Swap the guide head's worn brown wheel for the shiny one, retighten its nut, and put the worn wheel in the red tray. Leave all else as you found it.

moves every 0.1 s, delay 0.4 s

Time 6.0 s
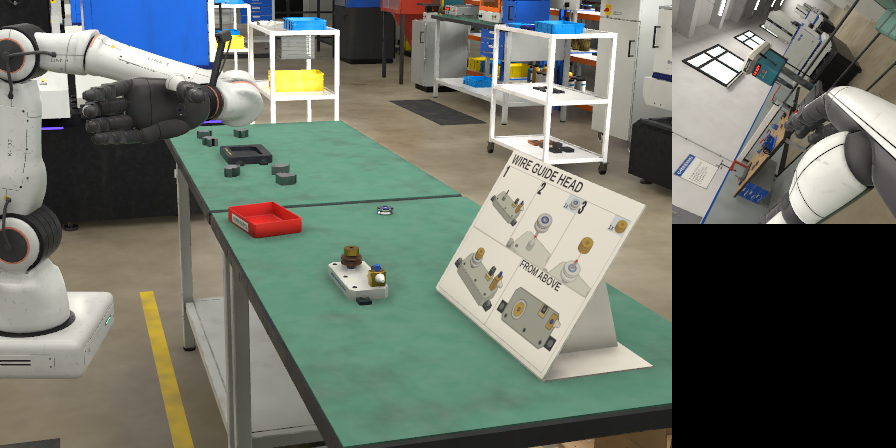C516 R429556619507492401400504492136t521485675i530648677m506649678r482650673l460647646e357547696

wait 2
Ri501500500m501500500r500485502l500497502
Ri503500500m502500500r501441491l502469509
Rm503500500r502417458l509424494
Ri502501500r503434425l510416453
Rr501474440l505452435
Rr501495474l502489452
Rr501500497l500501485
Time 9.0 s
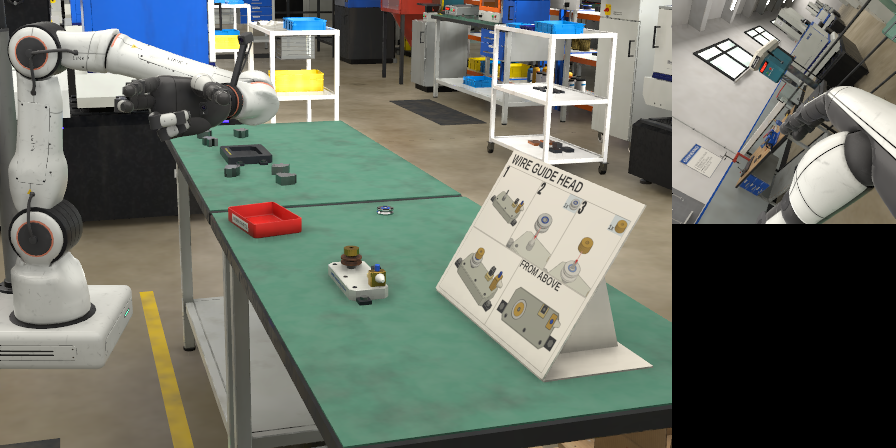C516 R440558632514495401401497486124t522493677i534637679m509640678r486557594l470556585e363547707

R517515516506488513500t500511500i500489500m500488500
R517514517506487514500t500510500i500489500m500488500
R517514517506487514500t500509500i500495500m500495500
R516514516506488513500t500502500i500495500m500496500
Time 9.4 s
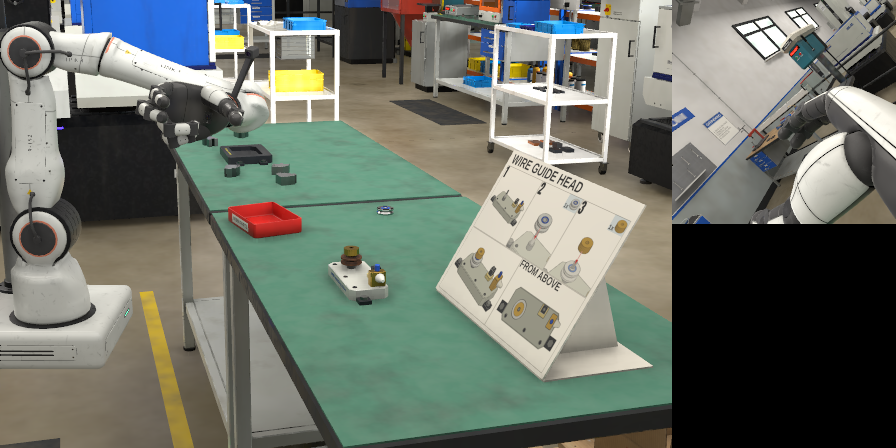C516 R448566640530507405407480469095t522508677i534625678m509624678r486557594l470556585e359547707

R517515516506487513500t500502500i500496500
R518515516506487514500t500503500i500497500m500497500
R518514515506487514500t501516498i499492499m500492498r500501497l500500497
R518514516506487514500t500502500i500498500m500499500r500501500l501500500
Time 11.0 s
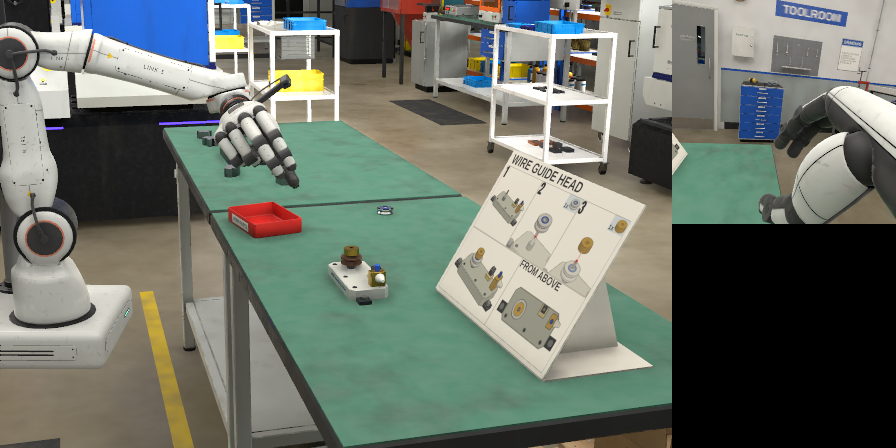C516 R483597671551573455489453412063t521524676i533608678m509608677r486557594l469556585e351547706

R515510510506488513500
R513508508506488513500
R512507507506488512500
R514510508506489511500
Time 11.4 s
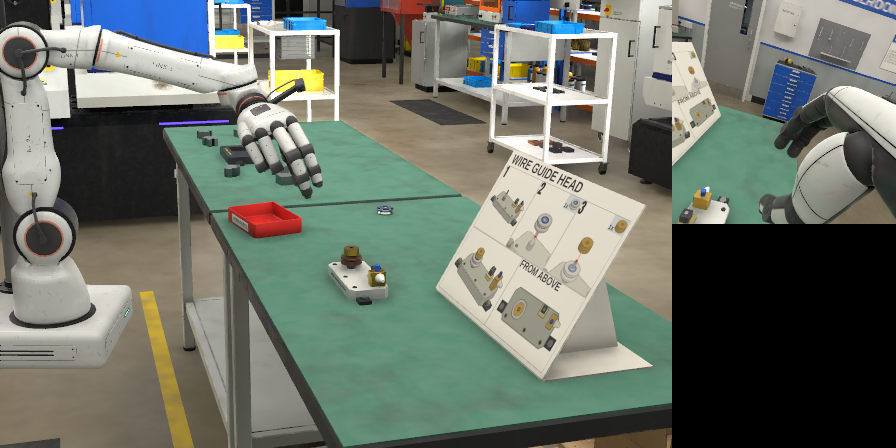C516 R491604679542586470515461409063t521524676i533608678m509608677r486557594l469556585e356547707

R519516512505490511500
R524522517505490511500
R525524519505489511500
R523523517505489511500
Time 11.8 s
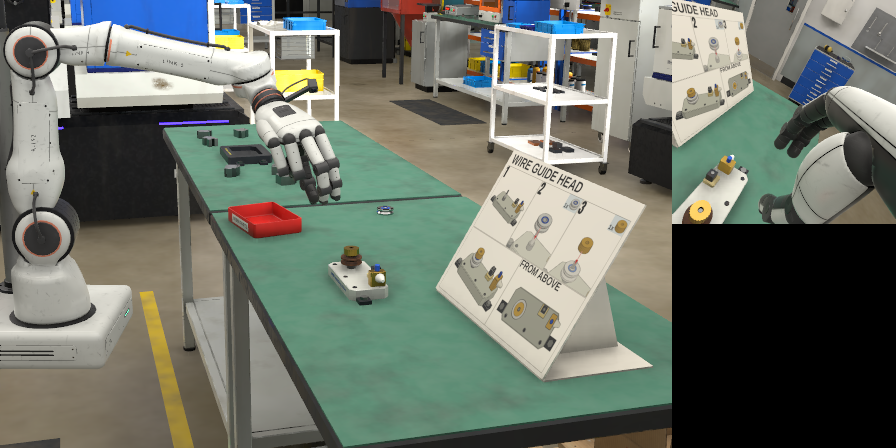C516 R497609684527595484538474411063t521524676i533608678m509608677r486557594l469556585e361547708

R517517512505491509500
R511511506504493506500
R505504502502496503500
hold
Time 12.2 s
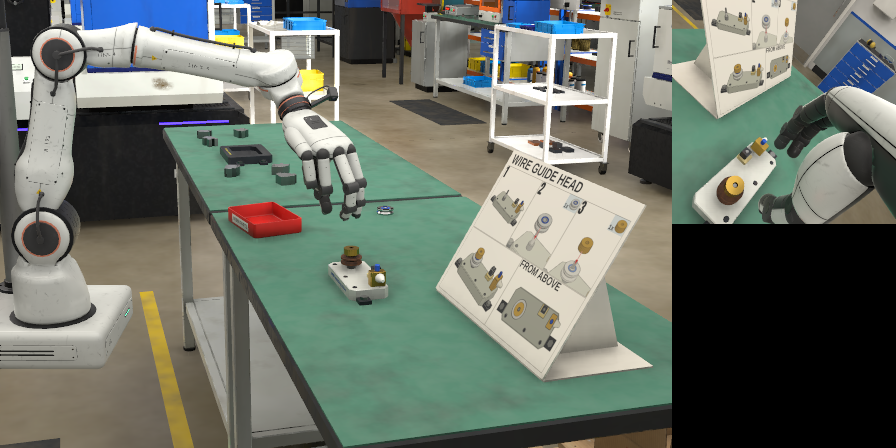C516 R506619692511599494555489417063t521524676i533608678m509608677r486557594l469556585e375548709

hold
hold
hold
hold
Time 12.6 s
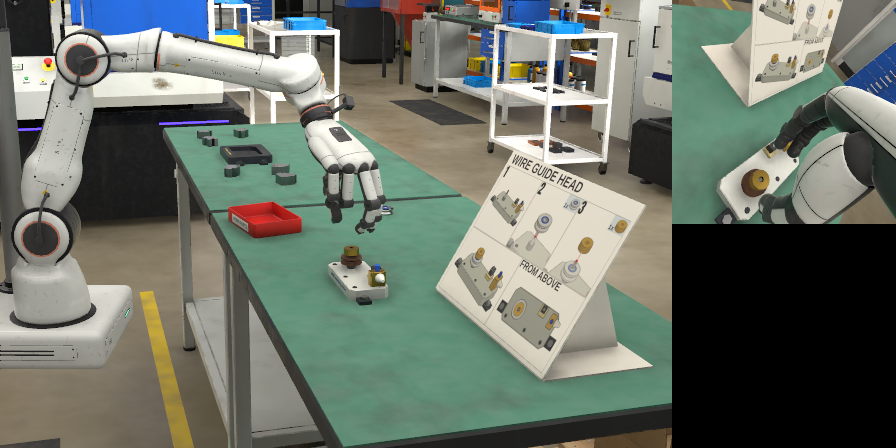C516 R511625696499600500564500423063t521524676i533608678m509608677r486557594l469556585e384550709

R498499499
hold
hold
hold
R499504500t500505500i500495500m500496500
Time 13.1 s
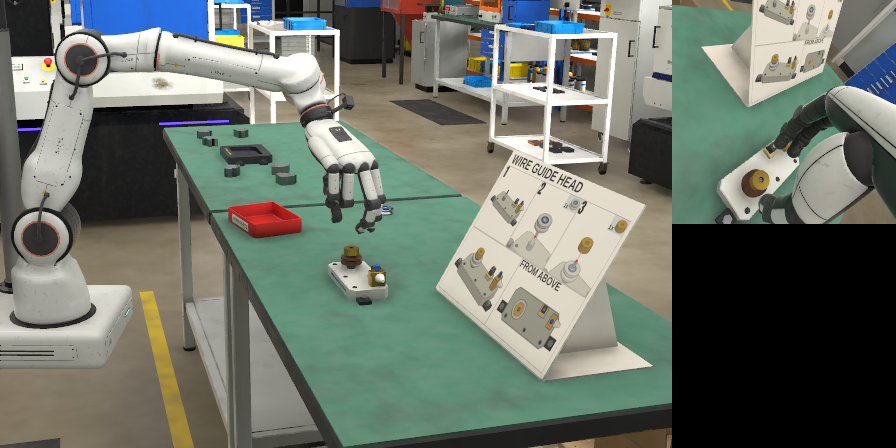C516 R511625696500600500564500423063t521524676i533608678m509608677r486557594l469556585e384550709

R499509500
R500512500t500505500i500495500m500496500
R500511499t500504500i500495500m500496500
R500511499i500495500m500496500
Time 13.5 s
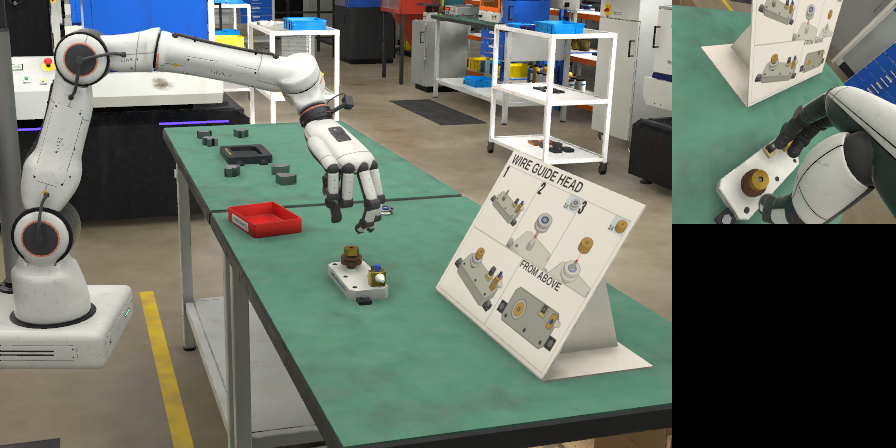C516 R511625696500600500564500423062t521525676i533608678m509608677r486557594l469556585e383550709

R499511500t500503500i500495500m500496500
R499511500t500503500i500495500m500496500
R499511500t500503500i500495500m500496500
R499511499t500504500i500495500m500496500
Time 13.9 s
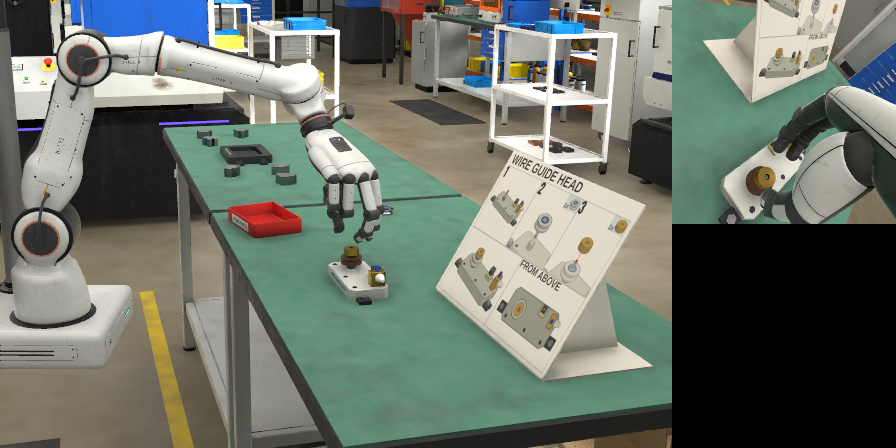C516 R512630696500600500564500423049t521531676i533601678m509602677r486557594l469556585e384550709

R499510499i500495500m500496500
R499506500t500504500i500495500m500496500
Rt500504500i500495500m500496500
Rt500504500i500495500m500496500
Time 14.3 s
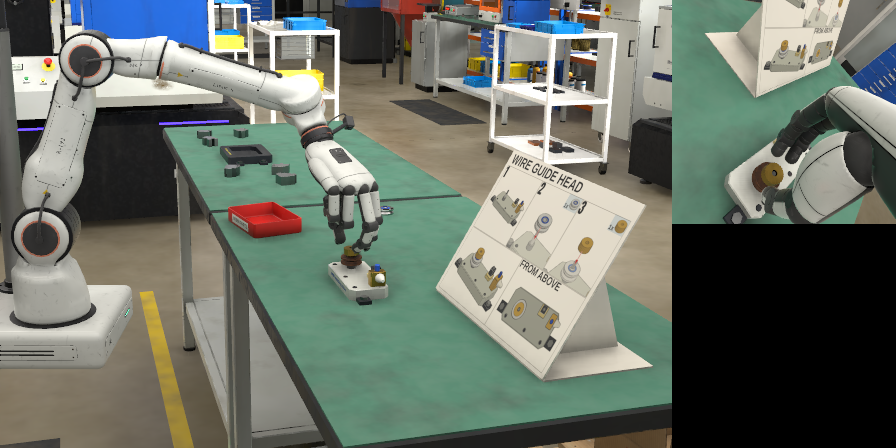C516 R512636696500600500564500423040t521534676i533594678m509597677r486557594l469556585e385551709

Rt500504500i500495500m500496500
Rt500504500i500500499m500496500
Rt500504500i500500499m500496500
Rt500499500m500496500
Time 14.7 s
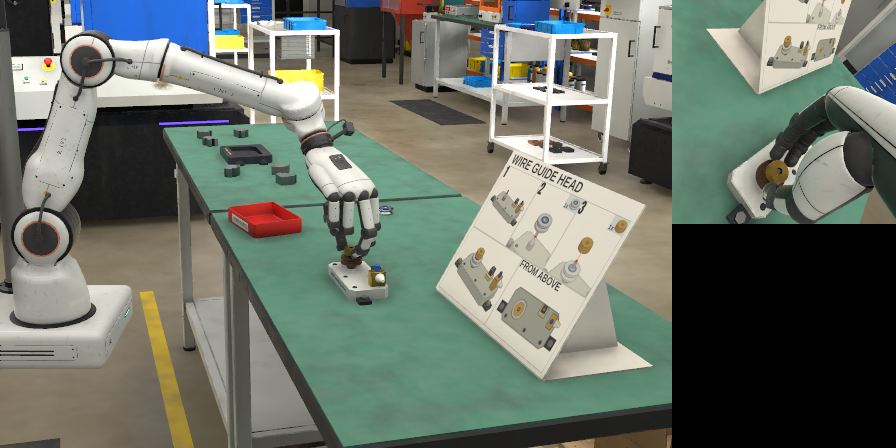C516 R512638696500600500564500423028t522540676i533588678m509591677r486557594l469556585e386551710

Rt500501500m500501500
R499499499500499500500t501516496i499493498m500494497r500500498l501500498
R499499499500493500500t502529491i498487496m500488495r500500496l501501496
R499499499500485500500t502525492r500500496
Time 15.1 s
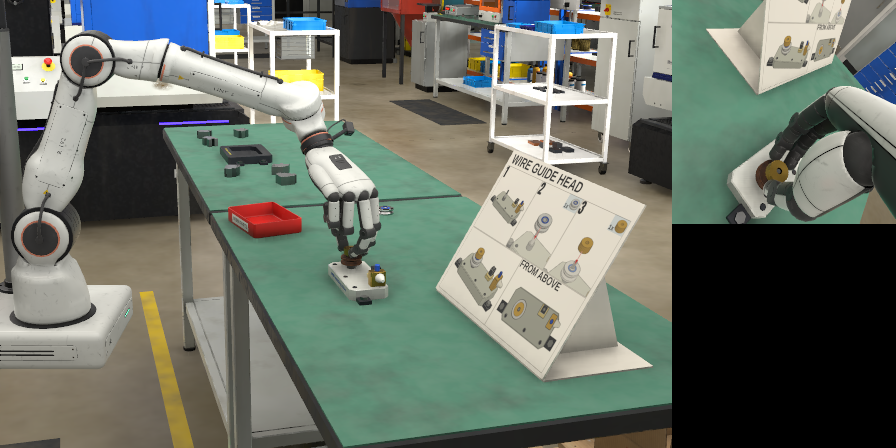C516 R512638696500600500564500423024t522542677i534588678m509587678r486557594l469556585e386551710

R499499499501477500500t502528490i498486495m499488495r500500496l501501496
R499499499501472499500t500531489i497485495m499488495r500500496l501501497
R499499500501473499500t499534487i497483494m500486494r500500496l501501497
R499499500501474499500t498539484i496480493m500485493r500501496l500501497
R499499500501475499500i497479492r499501496l500500497
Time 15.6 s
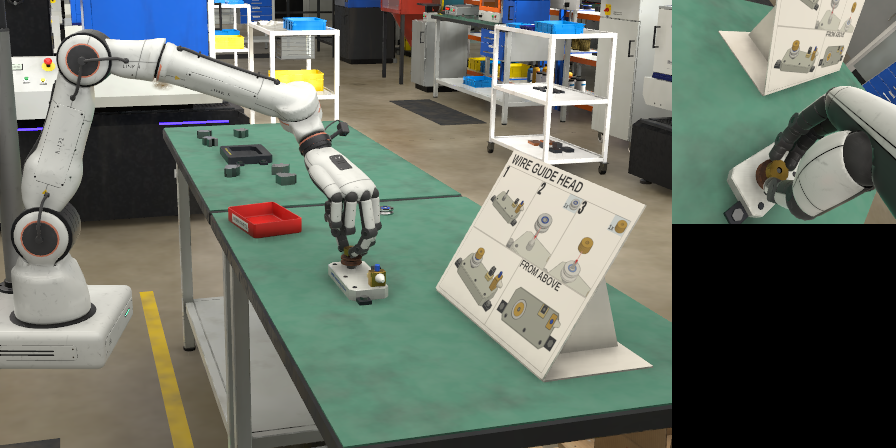C516 R511638696499600500576500435020t524545676i534587678m509585677r486557590l470557581e382550708

R499498501501476499500t495538484i497478492r499501496l500501497
R500498501501477500500t493537484r499501496l500501497
R499499501501477500500
R499499500502477500500t492537484r500502498l500501498
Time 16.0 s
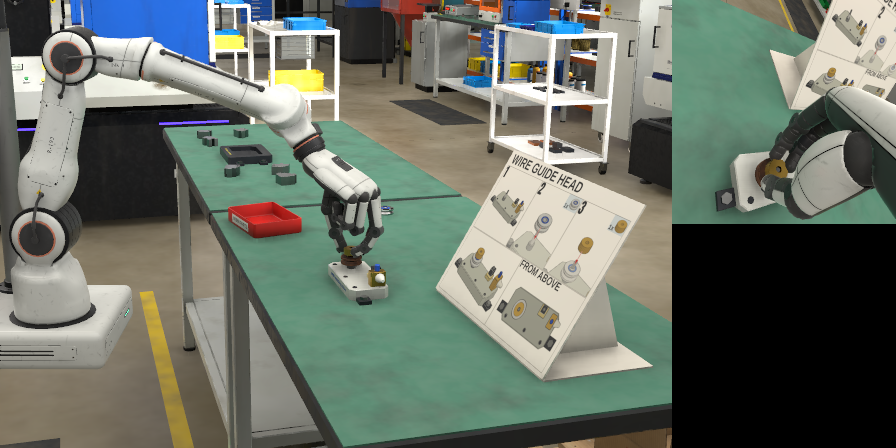C516 R511638696499600499596500471017t529547676i533588678m507583676r486558585l470558576e378549706

R499498500502482499500
R500498500501492499500
Ri496481492r500502499
hold
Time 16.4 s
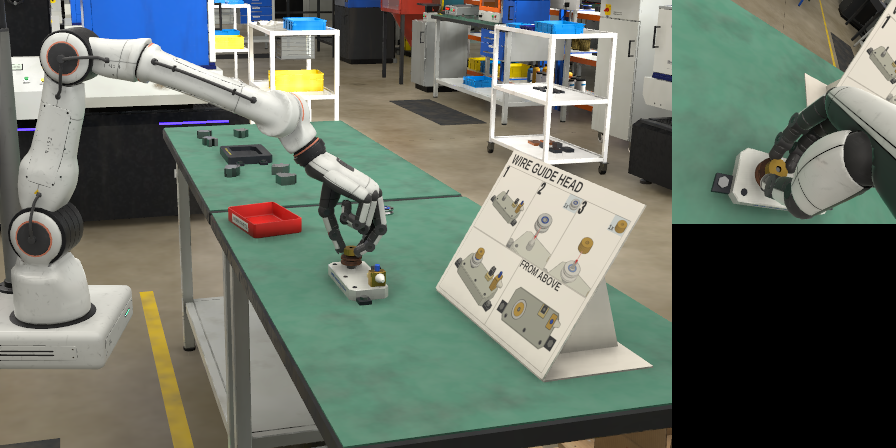C516 R511638696499600499600501501017t528547676i534587678m507583676r486558581l469559573e379549704

hold
R500498500t501520494i498491497m501491496r499500500
R501498504t501500500i500500501m500499500r500499500
R500498518t500499500i500501500m500501500
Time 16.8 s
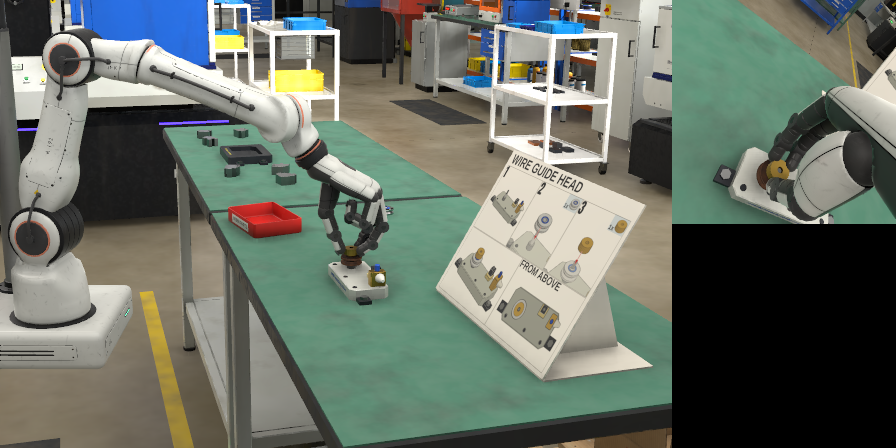C516 R511638696500600500598500518017t520546676i535585677m507585677r486560579l469560572e381549703

R501499528t500500499i500502500m500501500
R510500508t501501499i500504500m500501499
R517500478t501498500i500504500m500502500r500499502l501498503
R508500460i499503500m501503500r500499505l500499504
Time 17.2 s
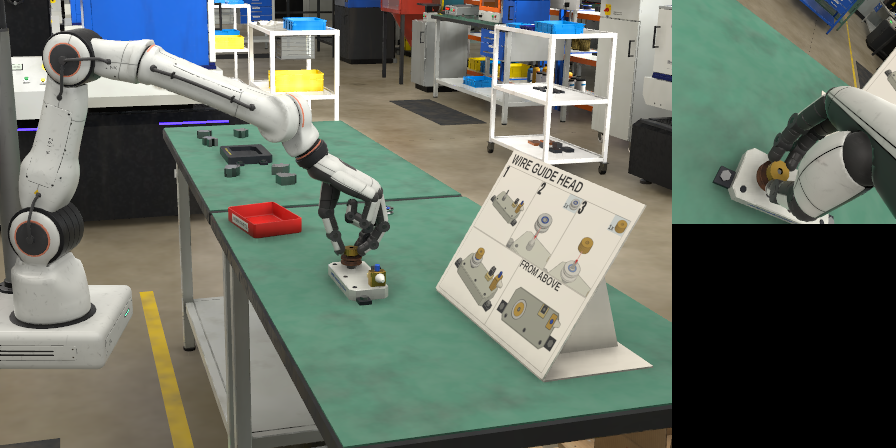C516 R512638697501600500599499517022t518542676i535584678m507586677r486560579l469560572e381549703

R496500455r500499505l500499504
R483501471t489511499r500500504
R473500499t496506499r500498504l500500502
R476498526t499501500i500501500r500497505l500500502
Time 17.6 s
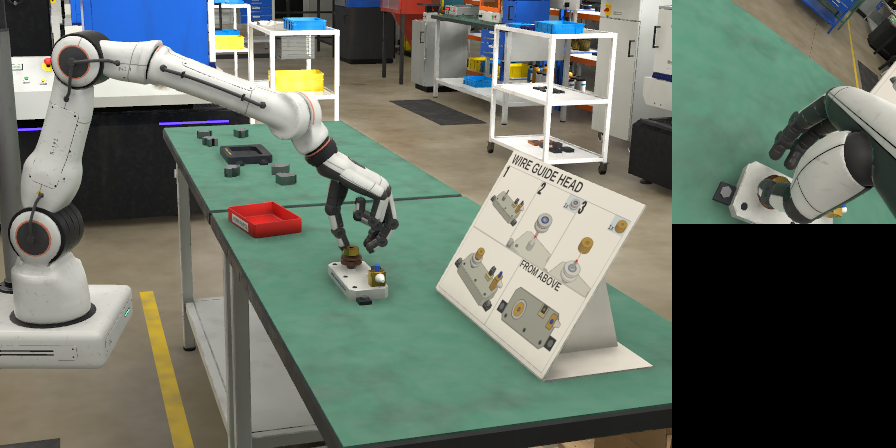C516 R516637698499600501599500517031t533536677i535589677m507589677r486560581l469558574e385550703

R486499543t500500501m500501501r500498504l500500502
R500501543t501499501i500486498r500500503l501500502
R513502529t501500500i499488498m501492498l501500502
R523501499i500498500m501491498
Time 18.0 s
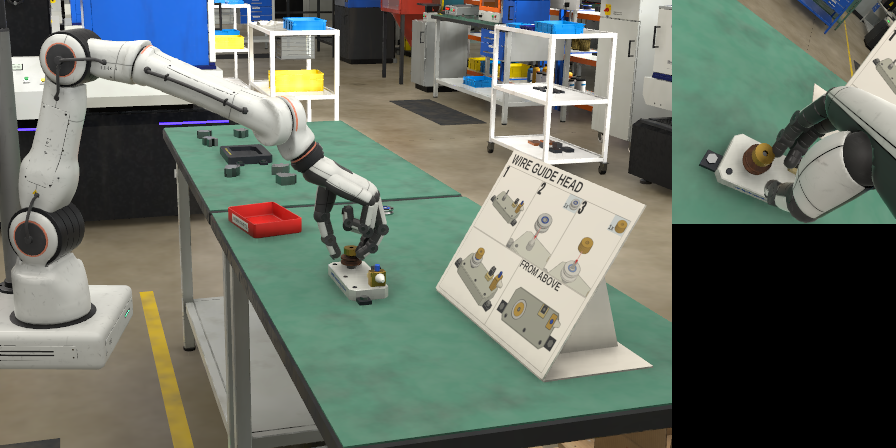C516 R509637689502600500599498516030t520543676i533599679m508590677r486558587l468558577e380549702

R523499474i500502500m500498499r500500502l500499502
R509500460
R495500456m500501500l500499502
R483499471t488511498
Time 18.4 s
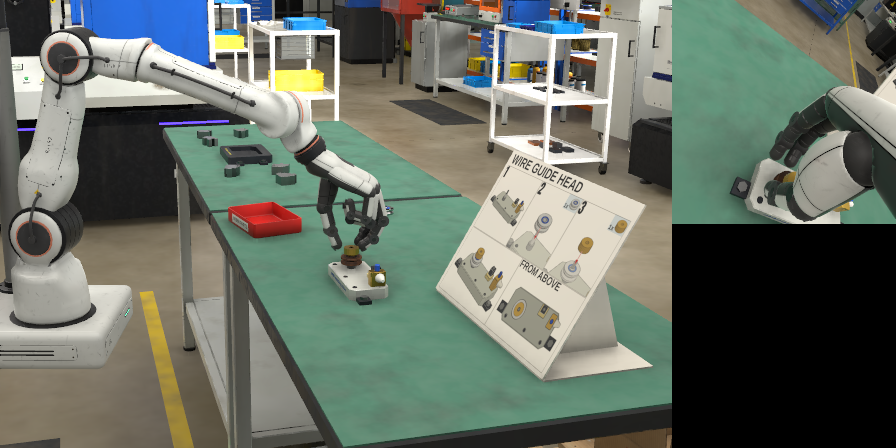C516 R512638704500600500599500517026t521542677i534588677m508591678r486557591l469558580e379549705

R473499499t495506499l501499501
R477498526t499501500r500500501l501499501
R486499543l501499501
R500501543t501499500i500485498l500499501
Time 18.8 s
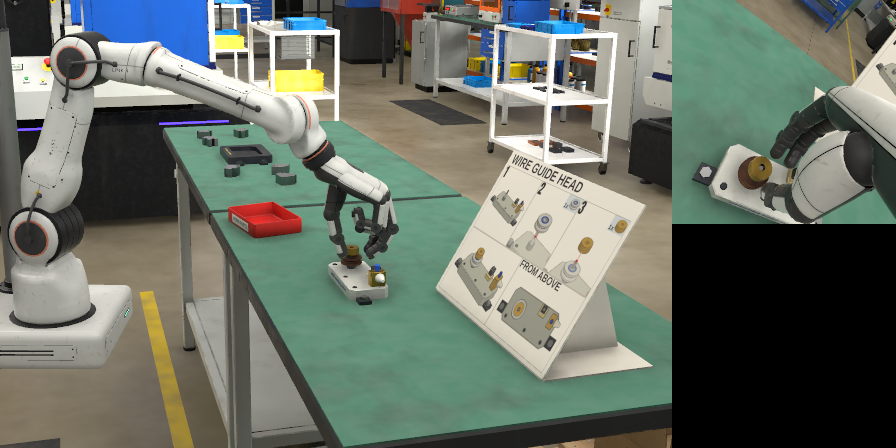C516 R514638689500600500599500517029t522540677i534591678m509590677r486557593l469557582e385551701

R513502530i499488498l500500501
R522501498i500498500m501491498
R523499474i500502500m500499500
R510499460
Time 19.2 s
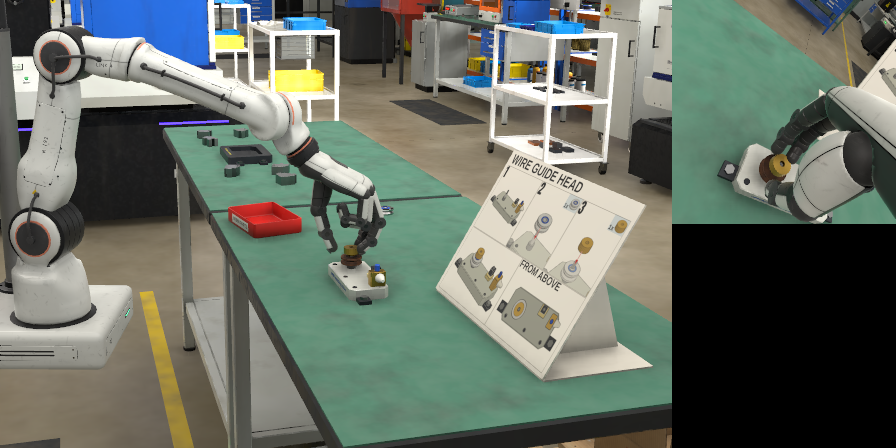C516 R508637699502600500599498516033t521543676i534594678m508601680r486557594l470556584e376548704

R496500457t491505499
R483499472t489512498
R473499501t496506499
R476498526t500501500
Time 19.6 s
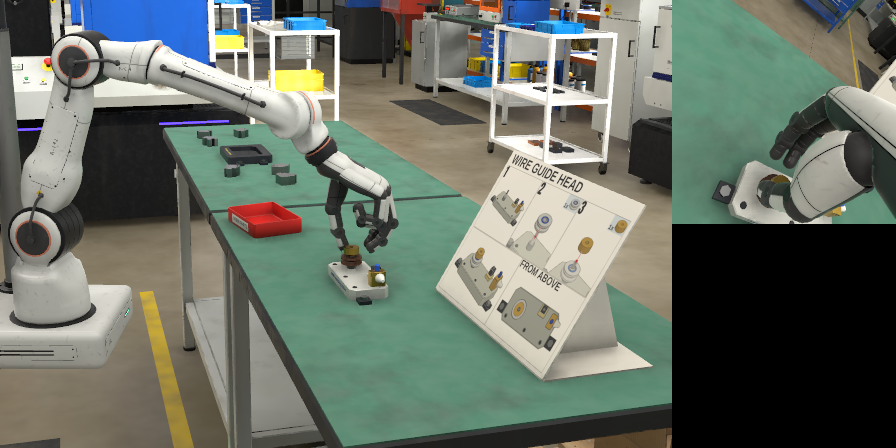C516 R516637698499600501599501517034t533535678i534590678m509590678r486557594l470556584e385550703

R486500540t500499500
R502502524i500484497
R513503501i498487498
R512503491i499498500m501490497
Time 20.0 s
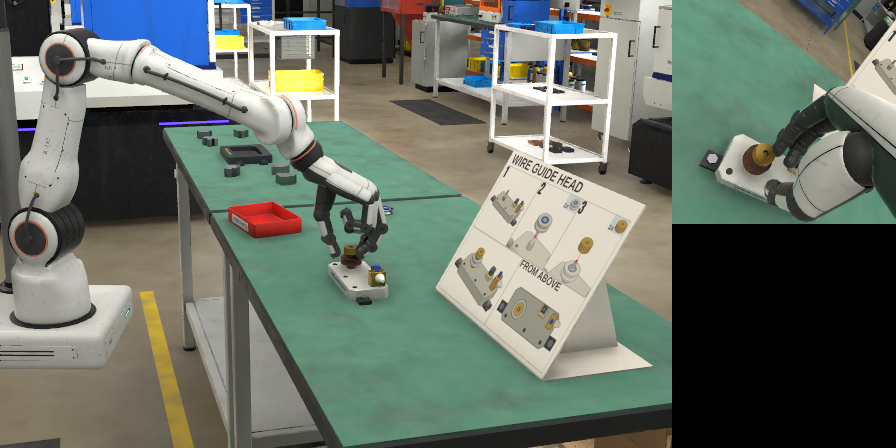C516 R508637692502600500599498516033t520543676i534604680m509591678r486557594l470556584e377549703

Ri500502500
Ri500503501m500499500
Rt500501500m500501500
R500499503
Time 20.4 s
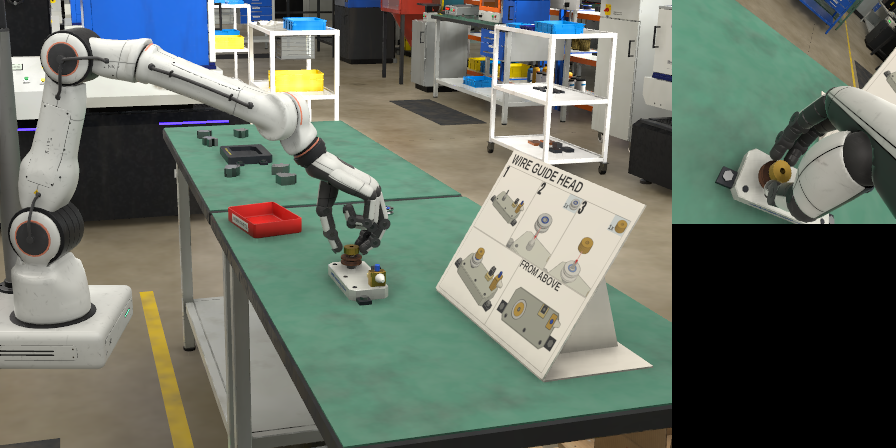C516 R512638696500600500599500517026t521542676i533588677m509592678r486557594l470556584e380549704

R499498518m500501500
R500498528
R509498507
R517499478
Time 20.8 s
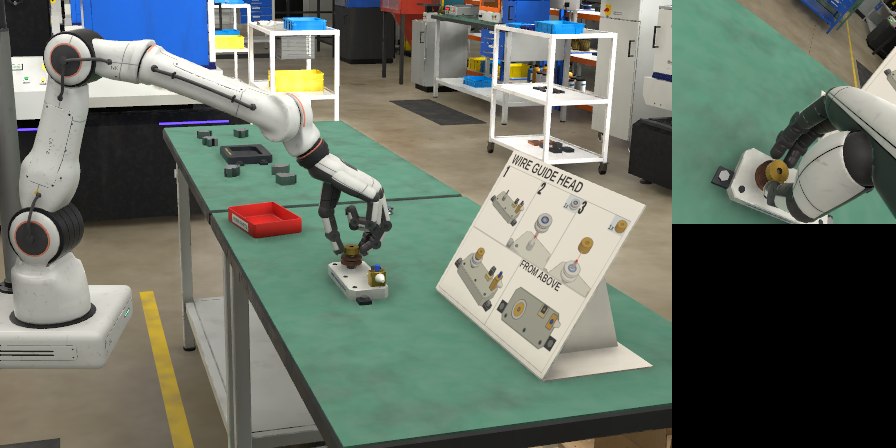C516 R512638696500600500599500517028t521541677i533591678m509590677r486557594l470556584e381550703

R509500461
R496500456t491504499
R483499471t489511498
R473499499t495506499
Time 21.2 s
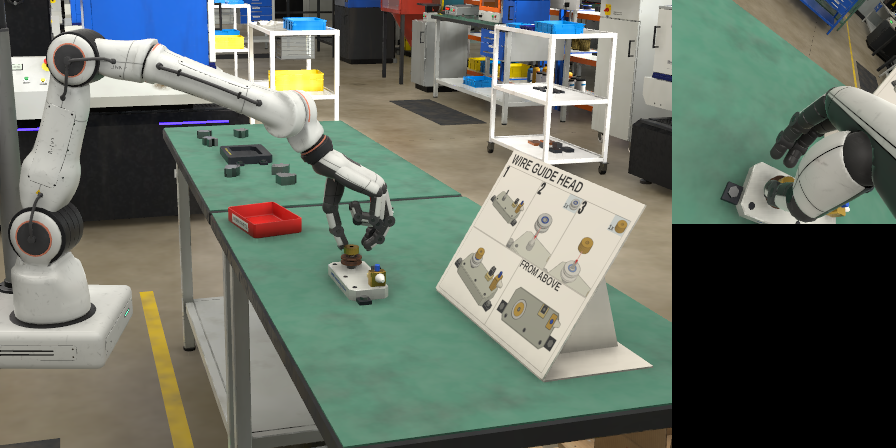C516 R515637701500600500599500517029t524540677i533591678m509591677r486557594l470556584e382550704

R477498526t499501500
R486499543i501497499
R500501543i501486497
R513502528i499490497m501491498
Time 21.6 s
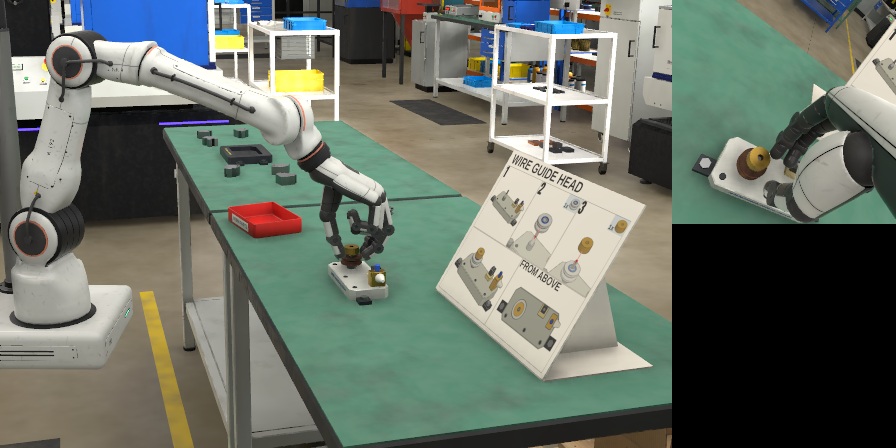C516 R510637689501600500599499517029t522542676i533594679m509591677r486557594l470556584e380549702

R523501498i500499500m500491498
R523499473t501500500m500498500
R509499461m500501500
R496500457t491505499
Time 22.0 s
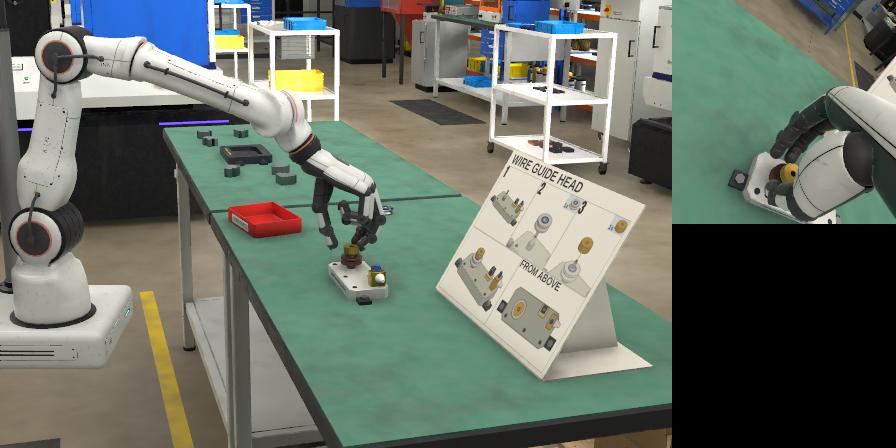C516 R509637703501600500599499516028t521542676i534590678m509594678r486557594l470556584e377548705

R483500472t488510499
R474500499t495506499
R476498526t499501500
R486499543
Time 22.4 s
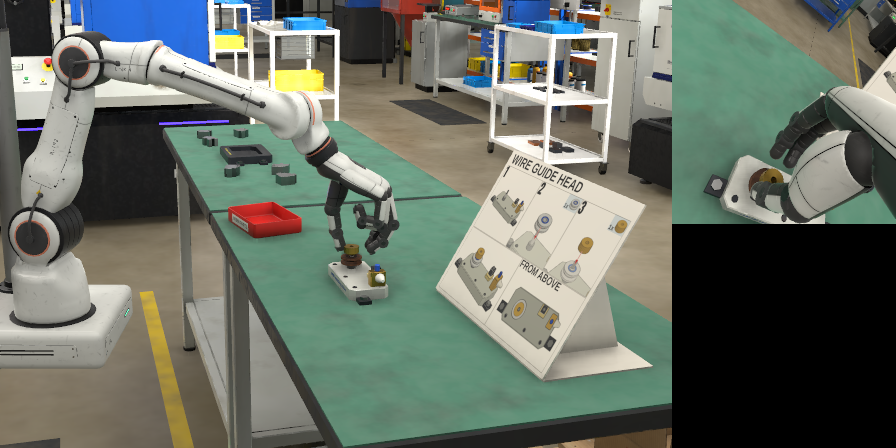C516 R515637690500600500599500517032t524538677i534591678m509591678r486557594l470556584e385551701

R500501543i500486497
R513501529i498489497m501491498
R523500499i499498500m500491498
R523499474i500501501m500498500
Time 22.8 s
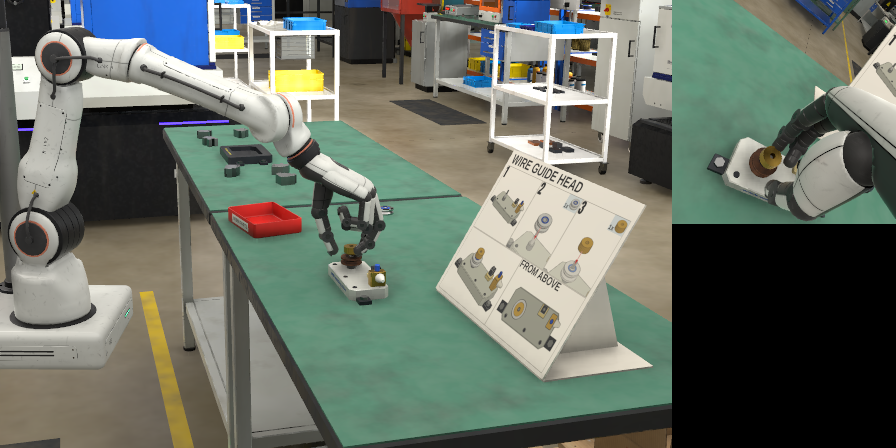C516 R508637694502600500599498516034t521543677i535603680m509593678r486557594l470556584e378549703

R509500461i500502501
R496500457t491505499m500501500
R484499473t488511498i500501500m500501500
R473499500t496505499
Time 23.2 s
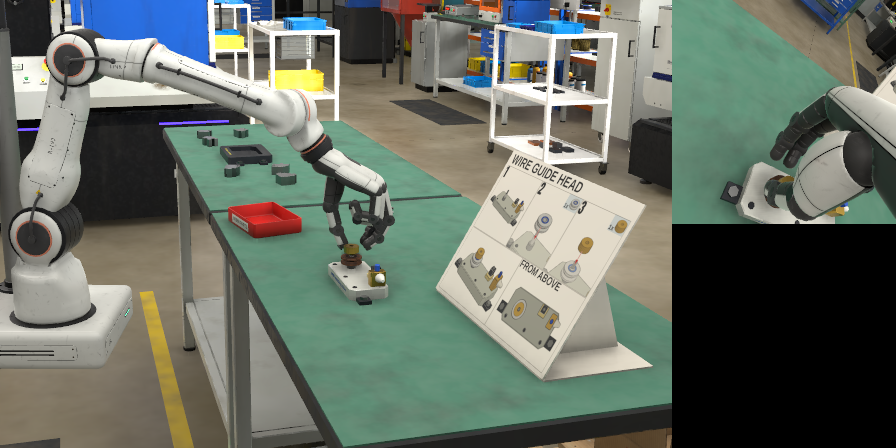C516 R515637701500600500599500517028t525540677i533589678m509590678r486557594l470556584e382550704

R476498526t500501500
R486499543
R501501543t501499500i500485497
R514502530i499488497
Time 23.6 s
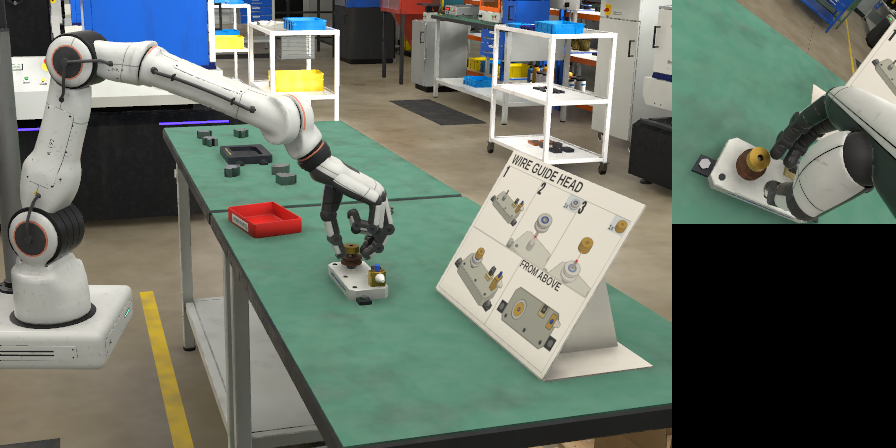C516 R511637688500600501599500517027t521542677i533591678m509591678r486557594l470556584e383550701

R523501499i500498499m500491497
R523499474i500502501m500498500
R510499460
R496499456t491505499m500501501
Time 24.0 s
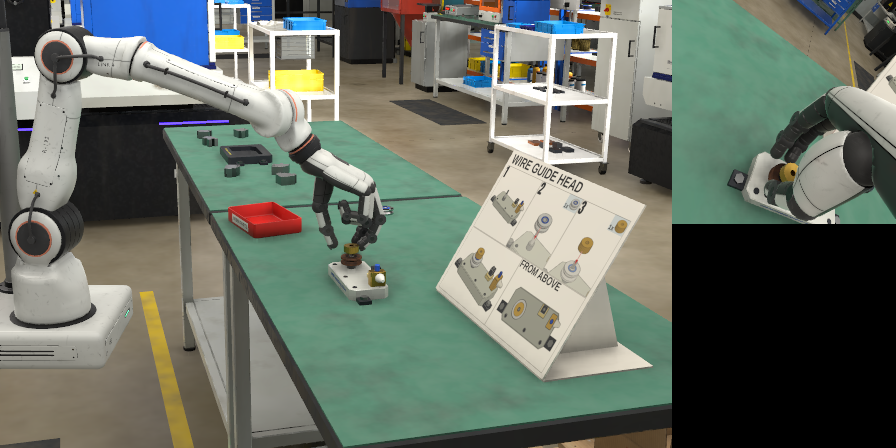C516 R509637703501600500599499516028t521542677i533590678m509594679r486557594l470556584e377548705

R483498472t489512498m500501500
R473499500t496506499
R476499527t499501500
R486500540t500499500
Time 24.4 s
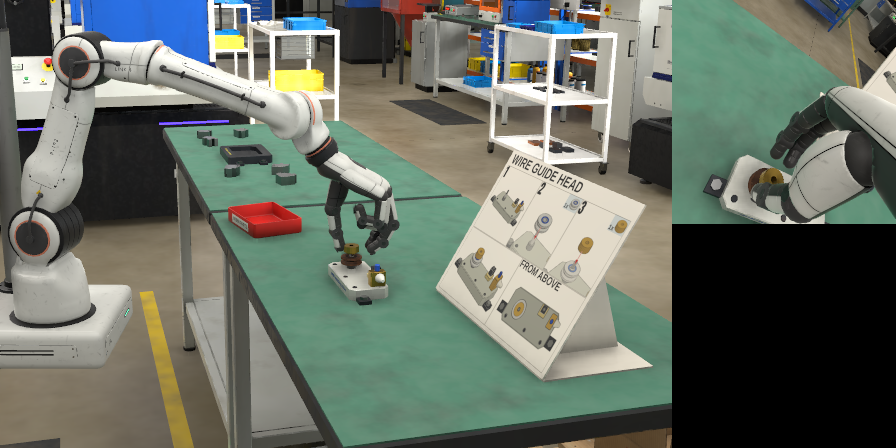C516 R515637693499600500599501517037t528533678i533591678m509590678r486557594l470556584e385551702

R502503524i500486497
R514504500i500489497m501491498
R513503490i500498499m500489497
Ri500501501
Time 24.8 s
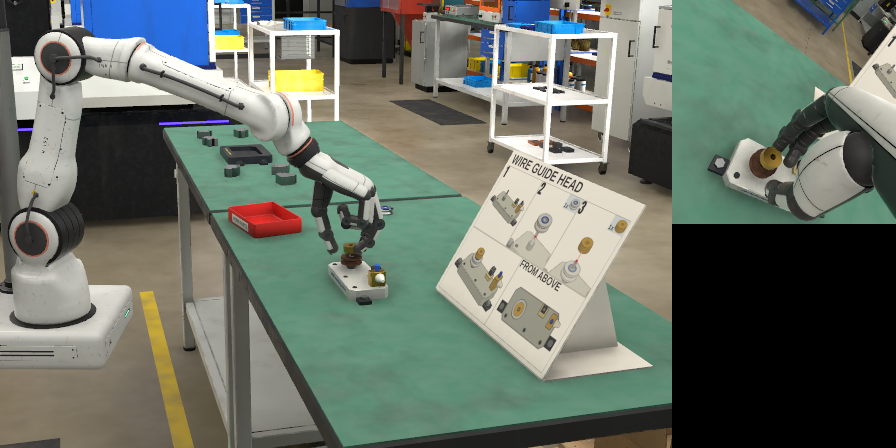C516 R508636696502600500599498516035t521543677i534598680m508599680r486557594l470556584e376548704

Rm500500499
Rm500502501
Rt500501500i500501500m500502501
hold
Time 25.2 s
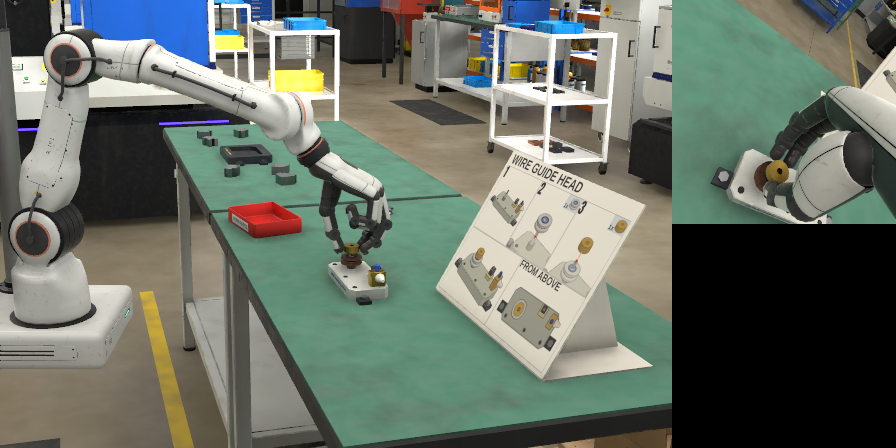C516 R512637696500600500599500517026t521541677i534589677m509589677r486557594l470556584e381550703

R500499501
hold
hold
hold
Ri500494500m500495500
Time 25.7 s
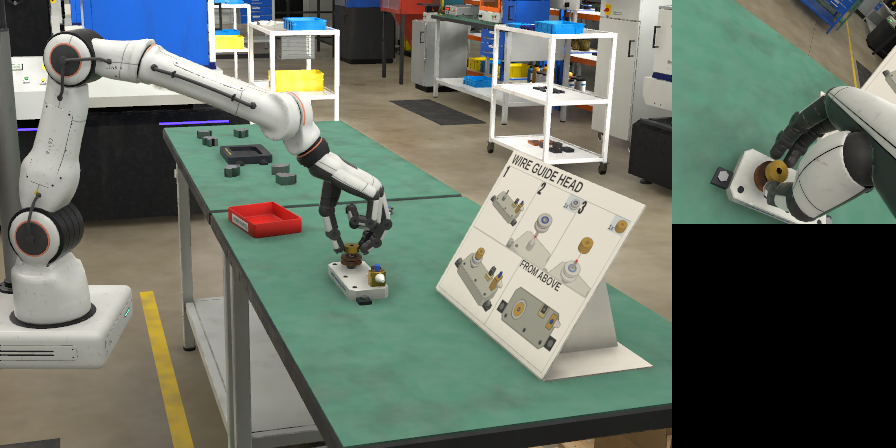C516 R512637696500600500599500517028t521541677i534591678m509591678r486557594l470556584e381550703

hold
Ri500494500m500495500
Ri500494500m500495500
Ri500498500m500494500
Rt500508498i499497498m500498498
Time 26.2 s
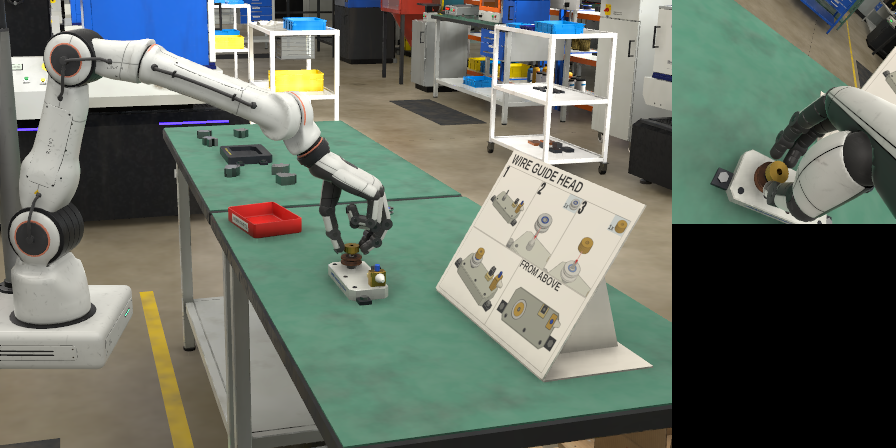C516 R512637696500600500599500517027t521541677i534590678m509590678r486557594l470556584e381550703

Rt501518495i498493497m499495496r499501496l501500497
Rt502526492i498489496m499491495r500500496l501501496
R499499500500498500500t503526492i498487496m499489495r500500496
R500498499500494500500r500500496l501501496
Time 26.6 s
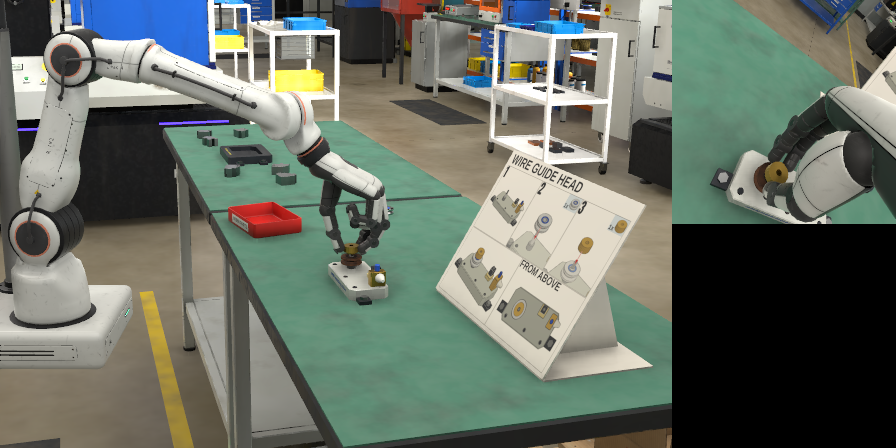C516 R512637696500600500599500517022t521540677i534584679m509584679r486557594l470556584e381550703

R500498499500490500500r500500496
R500498500500488500500r500501496l500501497
R500498499500486500500r500501496l500501497
R499498499501486500500
